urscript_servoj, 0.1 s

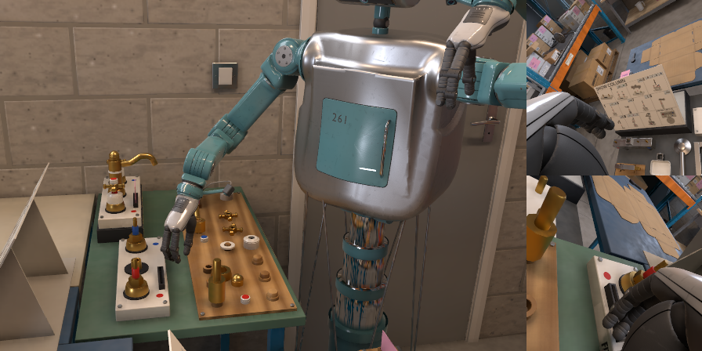R joints 12 39 -26 106 24 -60 25, 451 -266 63, -1 0 -100, 99 15 -1, 26, tips 15 26 125, 21 68 125, 4 66 125. L joints 101 65 -49 116 86 -108 46, 401 318 530, 0 0 -100, -100 0 0, 96, tips 15 12 123, 21 -106 124, 4 -106 125. Torso joints 405. Base. Camera 1289 598 696, -75 -56 -34, -61 79 3
servoj([0.2031, 0.6872, -0.4568, 1.8534, 0.4219, -1.0510, 0.4416]) # right
rq_move(186) # right
set_thumb([0.015, 0.026, 0.125]) # right
set_index([0.021, 0.068, 0.125]) # right
set_middle([0.004, 0.066, 0.125]) # right
servoj([1.7699, 1.1392, -0.8530, 2.0320, 1.4953, -1.8852, 0.8070]) # left
rq_move(0) # left
set_thumb([0.015, 0.012, 0.123]) # left
set_index([0.021, -0.106, 0.124]) # left
set_middle([0.004, -0.106, 0.125]) # left
set_torso([0.405])
set_base([0.000, 0.000, 0.0000])

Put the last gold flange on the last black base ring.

servoj([0.1267, 0.5212, -0.4455, 1.9402, 0.0879, -1.2455, 0.7252]) # right
rq_move(104) # right
set_thumb([0.015, 0.010, 0.125]) # right
set_index([0.021, 0.084, 0.125]) # right
set_middle([0.004, 0.083, 0.125]) # right
set_base([0.000, 0.000, 0.0002])
